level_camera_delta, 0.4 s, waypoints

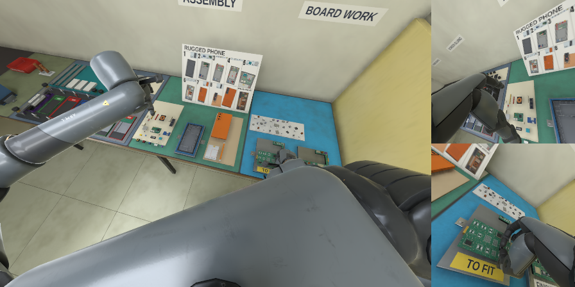R 287 633 239, 1 100 0, 45 0 89, 0, tips 18 35 108, 25 54 109, 6 45 64, -14 43 57. L -253 408 409, 0 100 0, 34 0 -94, 96, tips 17 13 122, 29 -106 123, 6 -107 125, -18 -107 121. Base. Camera 676, 0 88 48, 100 0 0

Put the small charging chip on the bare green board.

R499503499500499500501t501504498i500496498m500499501r500499500 L500500500 B500500500
